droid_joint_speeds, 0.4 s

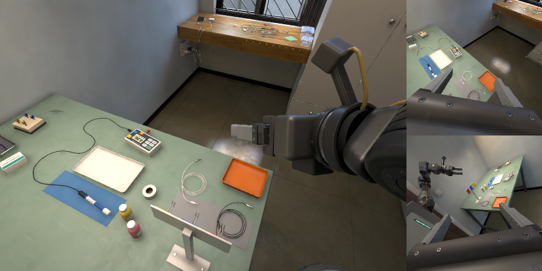R joints 64 42 -32 119 -57 25 -75, 459 -89 406, -3 97 -22, 94 -5 -34, 110. L joints 31 115 6 138 -66 2 -44, 409 476 444, 77 7 -63, -5 -98 -17, 95. Torso joints 728. Camera 213 646 675, 66 -21 -72, -29 -96 2

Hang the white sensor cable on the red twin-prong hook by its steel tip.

[-0.02, 0.02, 0.02, 0.01, 0.01, 0.01, 0.00, 0.00, 0.75, -0.54, -1.09, -0.46, 0.30, -0.48, -0.42, 0.76, 0.002]
